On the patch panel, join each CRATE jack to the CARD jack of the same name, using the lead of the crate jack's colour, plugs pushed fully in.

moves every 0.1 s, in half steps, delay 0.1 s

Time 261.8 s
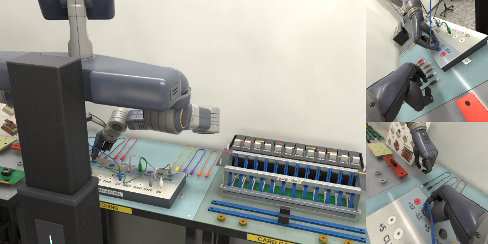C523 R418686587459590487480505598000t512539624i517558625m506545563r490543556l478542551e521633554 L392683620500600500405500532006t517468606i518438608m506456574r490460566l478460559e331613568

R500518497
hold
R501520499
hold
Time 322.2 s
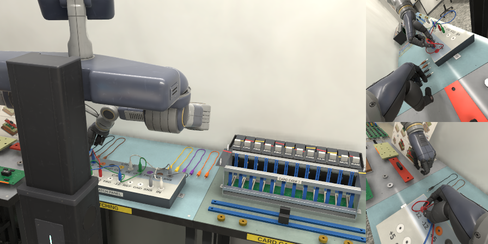C523 R410681589461589476476515596000t510538624i517556625m506545562r490543556l479542551e514631557 L382684620501600500405501531005t518468606i518438608m506457574r490460566l478461559e329615564

R503508497
R501510499
hold
R501506499
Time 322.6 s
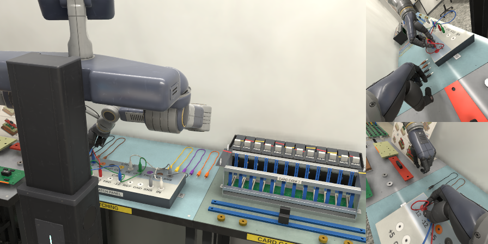C523 R410682589460589476476515596000t510538624i517556625m506545562r490543556l479542551e514632557 L382684620501600500405501531005t518468606i518438608m506457574r490460566l478461559e329615564

R501498499
hold
hold
hold
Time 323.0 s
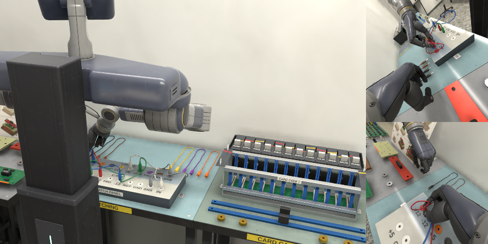C523 R411682589461589476476516596000t509538624i517556625m506545562r490543556l479542551e514632557 L382684620501600500405501531005t518468606i518438608m506457574r490460566l478461559e329615564

hold
hold
hold
R496500501
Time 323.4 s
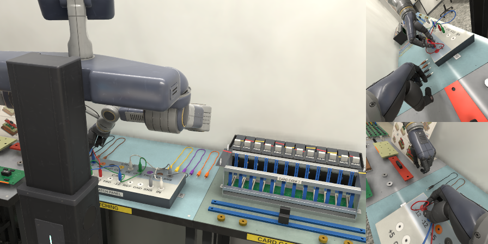C523 R411682589461589476476516596000t509538624i517556625m506545562r490543556l479542551e514632557 L382684620501600500405501531005t518468606i518438608m506457574r490460566l478461559e329615564

R493498504
R490498507
R489498506
R489498506
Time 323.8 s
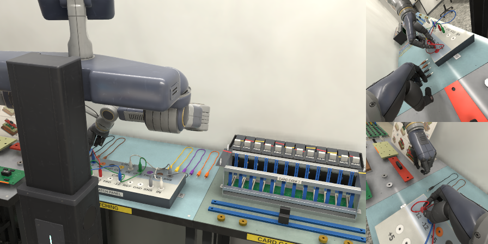C523 R409682590461589476476516596000t509538624i517556625m506545562r490543556l479542551e513632558 L382684620501600500405501531005t518468606i518438608m506457574r490460566l478461559e329615564

R489498506
R489498506
R491498506
R501496499
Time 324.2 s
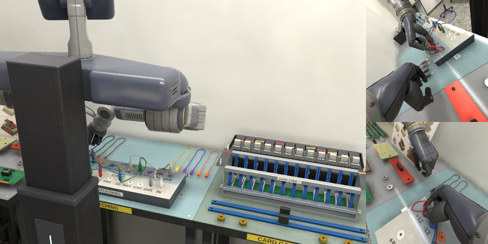C523 R406682592461589476476516596000t509538624i517556625m506545562r490543556l479542551e510631559 L382684620501600500405501531005t518468606i518438608m506457574r490460566l478461559e329615564

R510494493
R514496489
R513496487
R509498492
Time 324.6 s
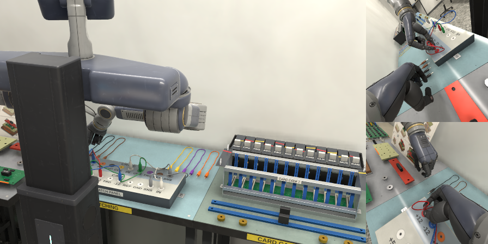C523 R407681591461589476476515596000t509538623i517556625m506545562r490543556l479542551e511632558 L382684620501600500405501531005t518468606i518438608m506457574r490460566l478461559e329615564

hold
hold
hold
R503498497
hold
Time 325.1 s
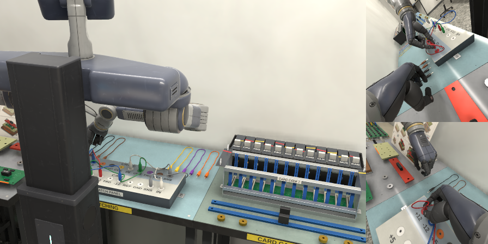C523 R408681591461589476476516596000t509538623i517556625m506545562r490543556l479542551e512632558 L382684620501600500405501531005t518468606i518438608m506457574r490460566l478461559e329615564

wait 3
R500500497
R500502497
R501506499
R501508499
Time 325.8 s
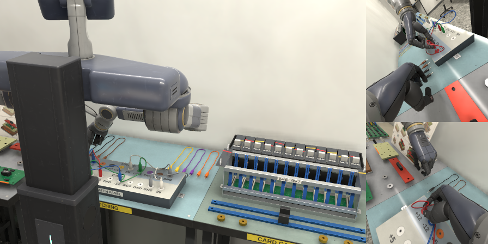C523 R408681591461589476476516596000t509538623i517556625m506545562r490543556l479542551e512632558 L382684620501600500405501531005t518468606i518438608m506457574r490460566l478461559e329615564

R501508499e499498501
R500508497
R500506497
R503506497
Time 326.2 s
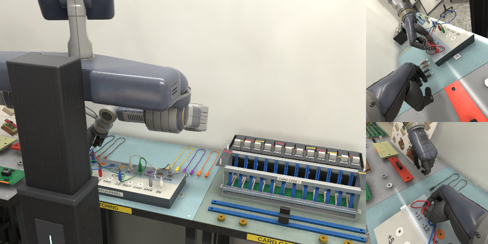C523 R408683591461589476476515596000t509538623i517555625m506545562r490543556l479542551e512632558 L382684620501600500405501531005t518468606i518438608m506457574r490460566l478461559e329615564

R503504497
hold
hold
R500506497i505473487
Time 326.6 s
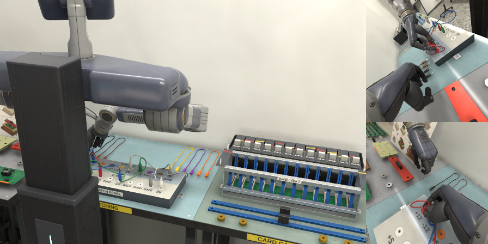C523 R408683591461589476476515596000t509538623i517555625m506545562r490543556l479542551e512633557 L382684620501600500405501531005t518468606i518438608m506457574r490460566l478461559e329615564

R500512497t509527488i504474487
R503514497
R503514497t510527489i505475488
R503516497
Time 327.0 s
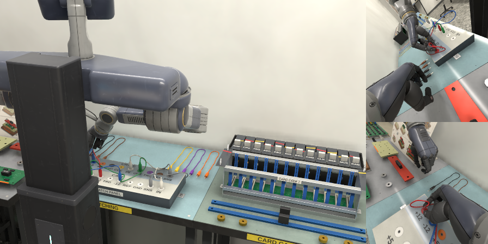C523 R408685591460589476476515596000t509538623i517555625m506545562r490543556l479542551e512633557 L382683620501600500405501531005t518468606i518438608m506457574r490460566l478461559e329615564

R503518497
R503516497
Rt509526489i505476488
hold
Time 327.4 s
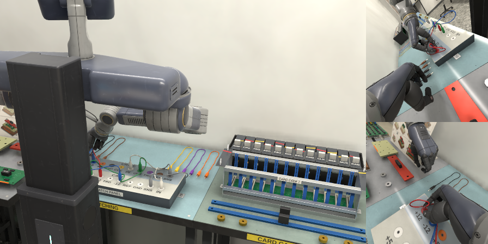C523 R408686591460588476476515596000t510537624i516555625m506545562r490543556l479542551e512634557 L382683620501600500405501531005t518468606i518438608m506457574r490460566l478461559e329615564

hold
R501506496t504514496i502488496
R501500499500500500500t500501500i500501500
R501500499t500499500i500502500
R501498499t500498500i499503500
R506482497t501497500i499504500
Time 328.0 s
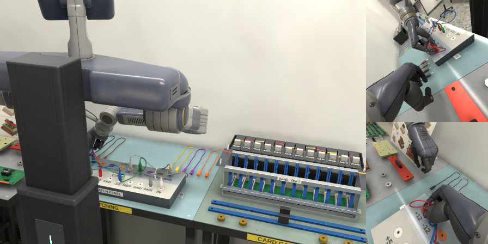C523 R408686591460588476475515596001t509535624i516557625m506545563r490543556l479542551e512634557 L382684620501600500405501531005t518468606i518438608m506457574r490460566l478461559e329615564

R510462499t502493500i499508500m500500502r500499502l500499502e511478506 L504498496
R524440502t504493500i499508500m500497504r500498504l500499504e524466507 L521498493
R541424504t504496500i499505500m500500505r500499503l500499503e537462503 L544500487
R558420502501500499500t504499500i500502500m500498506r500499507l501499505e550462496 L569500482
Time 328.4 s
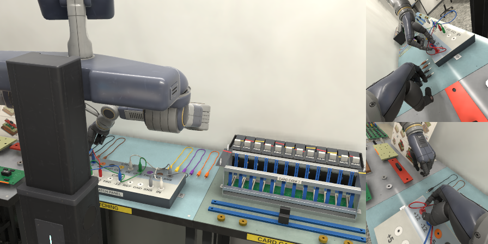C523 R411678591460588476476515596010t511529624i515564625m507544564r490542558l478541553e515630558 L384684620501600500405501531005t518468606i518438608m506457574r490460566l478461559e329615564

R572426499503500497500m500500507e558464487 L589500476
R585448492503500497500l501499504e569474473 L601500473500498500500
R596470486504500496500m500501504r500500502l500500502e578484459 L602500475
R603484482504500493500e579490449 L602500475
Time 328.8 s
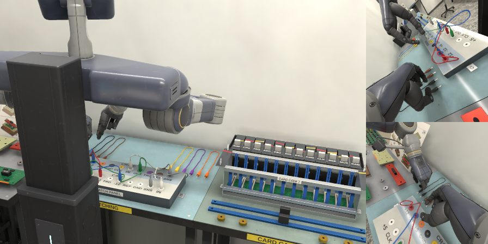C523 R426663592461590478476513596012t515528624i515566625m507543572r490541565l479539558e528623554 L402684616500600499405501531005t518468606i518438608m506457574r490460566l478461559e332615569

R605490481504502493500l500500501e577492441 L603500474
R603490479504502493500e575490434 L603500474
R603490479506500492500e571490427 L603500474
R603490479506500492500e567490420 L602502475503498500500
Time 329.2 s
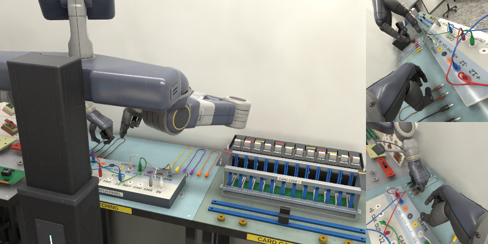C523 R449661588465592482478511597012t515528624i515566625m507543574r490541566l478539560e545621541 L424684610500600499405500531005t518468606i518438608m506457574r490460566l478461559e340616577

R603492479504502493500e561488414 L602506475
R605492481504502493500e554488410 L601508473
R605490481507500493500e544488405 L601508473
R602490481507500493500 L600510476500498500500
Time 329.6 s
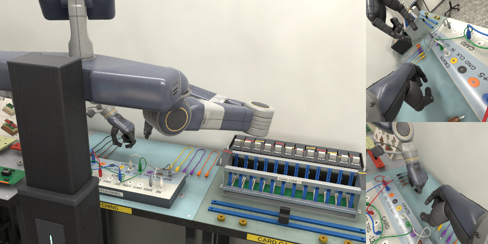C523 R472659584470595486480508598012t515528624i515566625m507544574r490541566l478539560e558619522 L447686605500600500405500530005t518468606i518438608m506457574r490460566l478461559e353616588

R602490481504502493500 L600510476e585506534
R602490481504502493500 L600510476e589502530
R602490481504502493500 L599510475e590506523
R603490482506500492500 L596510475e589508516
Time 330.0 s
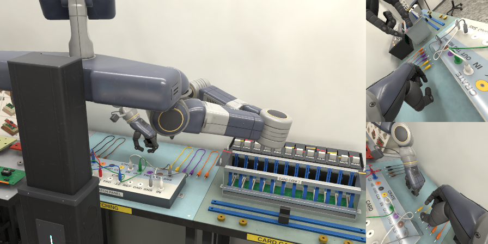C523 R495657580475596491481504598012t515528624i515566625m507544574r490541566l478539560e565617500 L469688600499600500404499529005t518468606i518438608m506457574r490460566l478461559e372616596

R602490481506500492500 L591508475e585508509
R592492482504502493500 L569506482501498499500e569502504
R581492485504502496500 L547504487
R568492486504500496500 L521502493
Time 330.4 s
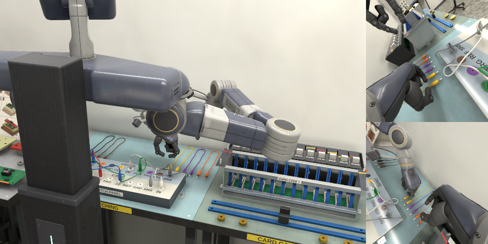C523 R517655576480598495482501598012t515528624i515566625m507544574r490541566l478539560e565617483 L488690595499600500404499529005t518468606i518438608m506457574r490460566l478461559e390617598

R554494489503500494500
R528496494 L497498500
R507498499
hold
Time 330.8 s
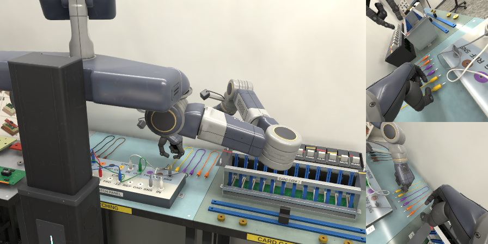C523 R529654574483598497483500598012t515528624i515566625m507544574r490541566l478539560e563618476 L491691594500600500404500528005t518468606i518438608m506457574r490460566l478461559e393617598

hold
hold
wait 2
R494498500 L494498500
hold
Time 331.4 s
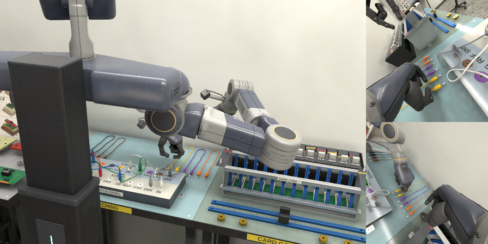C523 R529654574483598497483500598012t515528624i515566625m507544574r490541566l478539560e563618476 L491691595500600500404500528005t518468606i518438608m506457574r490460566l478461559e393617598

hold
hold
L493506487497500494500
L489516477496500490500
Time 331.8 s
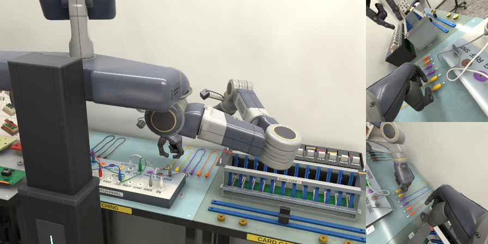C523 R529654575483598497483500598012t515528624i515566625m507544574r490541566l478539560e563618476 L491691594500600500404500528005t518468606i518438608m506457574r490460566l478461559e393617598

L485528467496502487500
L485536462497502486500
L487538473499500490500e482536487
L494534489499500496500e497524492
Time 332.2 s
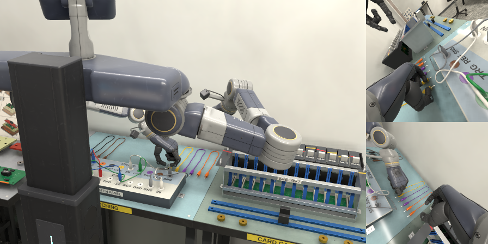C523 R529654574483598497483500598012t515528624i515566625m507544574r490541566l478539560e563618476 L489698587510600497405510529005t518468606i518438608m506457574r490460566l478461559e387625596

L499524499
L499514499
L497506497
hold
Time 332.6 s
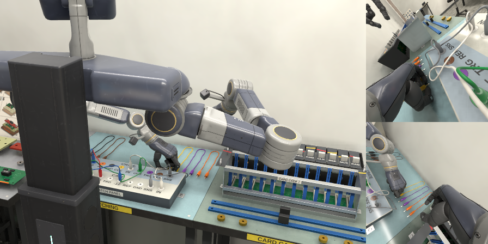C523 R529654575483598497483500598012t515528624i515566625m507544574r490541566l478539560e563618476 L489702587510599496405511529005t518468606i518438608m506457574r490460566l478461559e386629594

hold
hold
hold
Lt500496500i500504500
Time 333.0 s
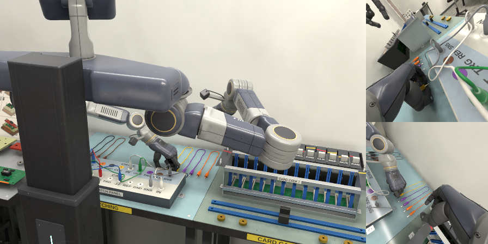C523 R529654574483598497483500598012t515528624i515566625m507544574r490541566l478539560e563618476 L488702587510599497405511529005t518468606i518438608m506457574r490460566l478461559e386629594

Lt500495500i500505500
hold
Li501505500
Lt500499500i501505500
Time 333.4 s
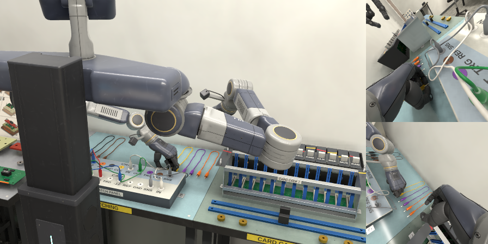C523 R529654574483598497483500598012t515528624i515566625m507544574r490541566l478539560e563618476 L488702587510599497405511529000t518464606i518443608m507457574r490460566l478461559e386629594

Lt500499500i501505500
Lt500498500i500504500
Lt500502500i500501500
L499500499t500499498i500502498
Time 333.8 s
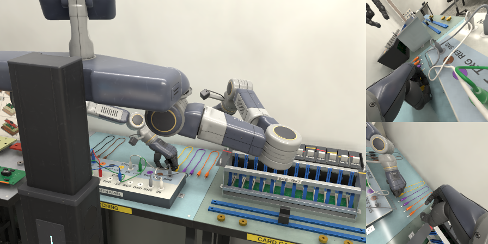C523 R529654574483598497483500598012t515528624i515566625m507544574r490541566l478539560e563618476 L488702587510599497405511529000t518463607i519447609m507457574r490460566l478461559e386629594

Lt501496497i501504497m500500497r500500497l501500497
Li501504497
Lt501495498i501505498m500500497r500500497
L499500499m500500497r500500497l501499497
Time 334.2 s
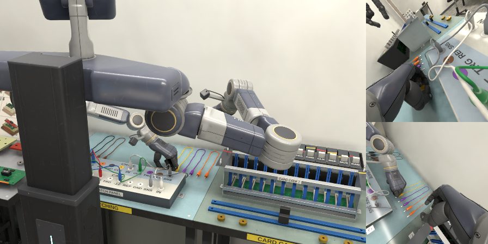C523 R529654575483598497483500598012t515528624i515566625m507544574r490541566l478539560e563618476 L489703587510599497405511529000t518462605i520449607m507457571r490460563l479461557e386629594

Lt500497499i500503499m500500497
L497502500m500500497r500500497
Lm500500497r500499498l500499498
hold
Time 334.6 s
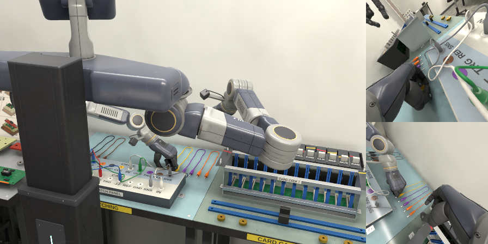C523 R529654574483598497483500598012t515528624i515566625m507544574r490541566l478539560e563618476 L489703587510599497405511529000t518462606i519449607m507457568r490460560l479460554e386629594

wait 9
Lm500499501l500500501
hold
Lr500500501
hold
hold
L500482500
L501462501503504500500
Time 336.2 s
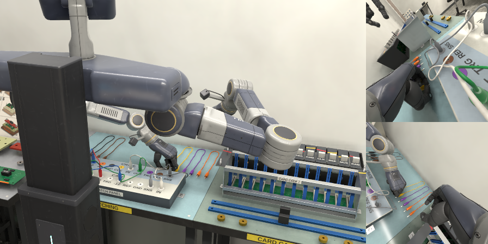C523 R529654574483598497483500598012t515528624i515566625m507544574r490541566l478539560e563618476 L488703587510599497405511529000t518462606i519449608m507456567r490459560l479459554e386629594

L511454506511514500500
L523458509518522499500t500496498i501504497
L528462514521526499500
L528466514524528499500t500494498i501506497m500500499r499499499l500500499e537472509
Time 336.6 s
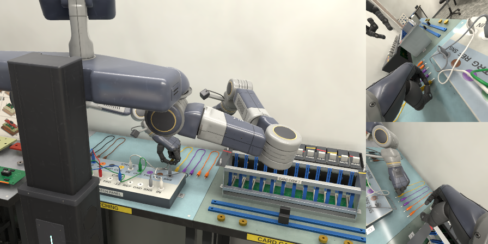C523 R529654574483598497483500598012t515528624i515566625m507544574r490541566l478539560e563618476 L492694589511599505409508541000t518462606i519449608m507456567r490459560l479459554e389624596

L527470513524528496500
L525472514523528492500t501493497i502507496m500500498r500499498l500500498
L524474516523526489500
R497500500 L523476514520526486500t501493496m500499497r500499497l500499498
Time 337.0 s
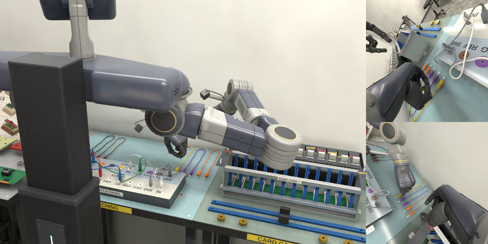C523 R529654574483598497483500598012t515528624i515566625m507544574r490541566l478539560e563618476 L499687593517597520420502560000t518462606i522449608m507456566r490458559l478459553e395621597

R500502508497502506500 L524478513520526483500
R503506520496502513500 L523482514518524482500
R507512535493502521500e504510541 L521484513518524479500
R510516547489504528500 L521484513518524479500
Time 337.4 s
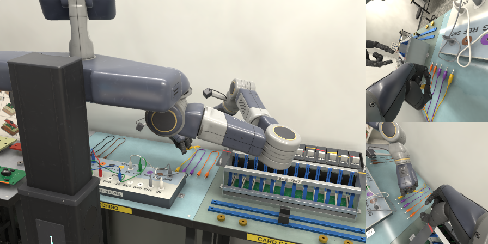C523 R530655578476597495484501599012t515528624i515566625m507544574r490541566l478539560e563619479 L505683597534590528433502574000t518462607i524450608m507455563r490457556l478458551e397623596

R510518552489504531500 L521486513517524477500e503522492
R511518554487504532500 L520488511516524476500
R511518554487504532500 L520488511516522476500
R511518554487506532500 L520490511516522476500t502492495i496506495
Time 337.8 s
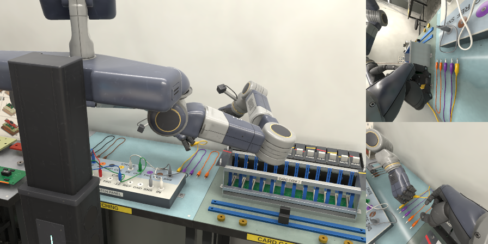C523 R532659589453587487486507599012t515528624i515566625m507544574r490541566l478539560e564623491 L511679600554578531448502585000t518462607i524450608m507455563r490457556l478458551e397629594

R508522554487506532500 L518490510513524476500
R507524552489506531500 L516492510511522477500
R498530549489504528500 L513494510510516482500
R487538541490504524500e477516559 L508494506509510489500
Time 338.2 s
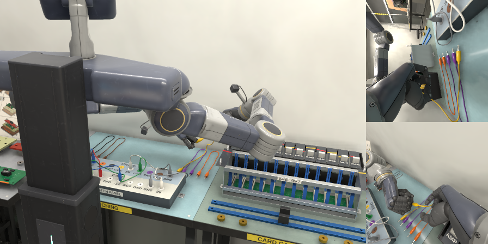C523 R533664601433572481487513598012t515528624i515566625m507544574r490541566l478539560e560628506 L516677603571565528463501593000t518462606i524450607m507455563r490457556l478458551e399636591

R472542523496504516500e483520534 L503496500506506494500
R460538506499502507500
R455518497 Lt503492495i496507495
R458498497
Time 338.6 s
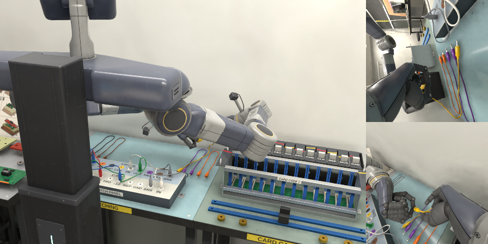C523 R526672605425563479486516598012t515528624i515566625m507544574r490541566l478539560e556633514 L517677603574561527466500594000t518462606i524450607m507455563r490457556l478458551e400638590

R465488496
R472486497
R482490499
Rr500499501
